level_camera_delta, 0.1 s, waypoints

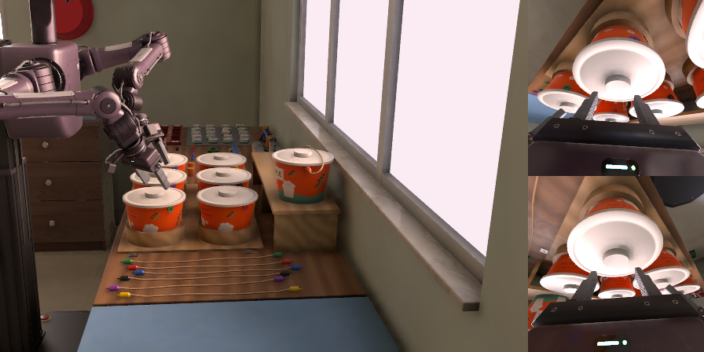R -288 476 1564, 32 83 46, -81 -1 58, 68. L -317 476 1759, 45 83 -34, 60 -1 80, 64. Base. Camera 644, 1 28 96, 100 -2 0

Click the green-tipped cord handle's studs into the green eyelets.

R515485515498506502460 L494486502503527505460 B500500500
